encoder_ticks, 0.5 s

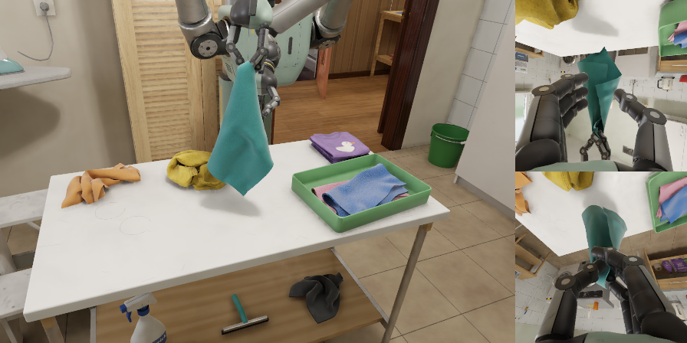R joints 155 23 -137 89 -81 37 68, 573 -287 1154, 26 -22 -94, 38 92 -11, 0, tips 0 -2 144, 23 -5 144, 0 12 150, -23 -5 144. L joints 131 -12 -104 121 -64 -40 105, 455 -209 1000, 74 -50 -45, 55 83 -1, 39, tips 0 29 145, 23 -27 147, 0 -27 146, -23 -27 147. Torso joints 604. Base. Camera 1327 -592 1374, -78 36 -51, 40 92 3
3815,2304,484,3065,1129,2468,2816,0,0,-2,144,23,-5,144,0,12,150,-23,-5,144,3537,1915,861,3426,1324,1597,3246,39,0,29,145,23,-27,147,0,-27,146,-23,-27,147,604,0,0,2048

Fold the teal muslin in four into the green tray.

3815,2306,485,3067,1129,2467,2818,0,0,8,139,23,-5,143,0,-3,144,-23,-5,144,3467,1882,911,3349,1234,1600,3234,42,0,31,145,23,-28,147,0,-28,146,-23,-28,147,605,0,0,2048
